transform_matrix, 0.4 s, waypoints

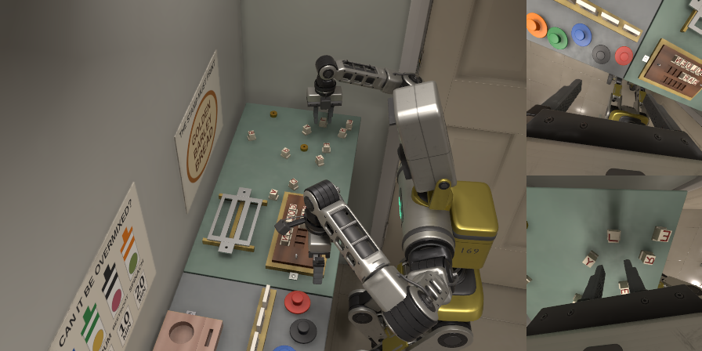R 326 -480 66, 0 0 -100, -99 -14 0, 35. L 325 229 242, 0 0 -100, 7 -100 0, 110. Base. Camera 345 1084 1382, 8 -70 -71, -99 -10 -2
right matrix: 0.137 -0.991 0.000 0.326 -0.991 -0.137 0.005 -0.480 -0.005 0.000 -1.000 0.066; gripper: 0.035
left matrix: 0.998 0.067 -0.001 0.325 0.067 -0.998 0.001 0.229 -0.001 -0.001 -1.000 0.242; gripper: 0.110
base: 0.000 0.000 0.000

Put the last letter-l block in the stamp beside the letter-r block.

right matrix: -0.156 -0.988 -0.001 0.323 -0.988 0.156 0.002 -0.525 -0.002 0.002 -1.000 0.052
base: 0.000 0.000 -0.001
